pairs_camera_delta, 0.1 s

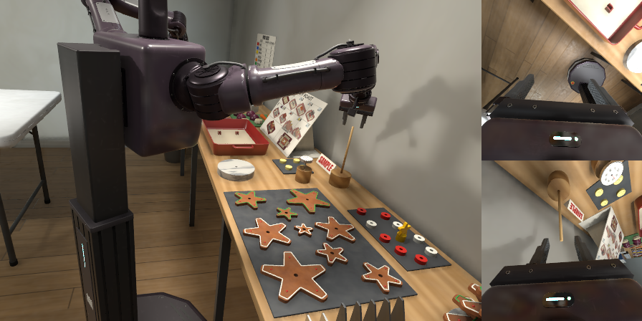R 409 -137 1130, 15 56 82, -91 -24 33, 50. L -281 -300 1354, -10 91 40, 72 35 -60, 110. Base. Camera 555, 10 -91 -40

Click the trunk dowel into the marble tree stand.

R: position x=+6 y=+15 z=+22 rotation rx=+0.0 ry=+0.1 rz=+0.0 | L: position x=+1 y=+0 z=+1 | base forward=+0 left=+0 turn_left=+0.0
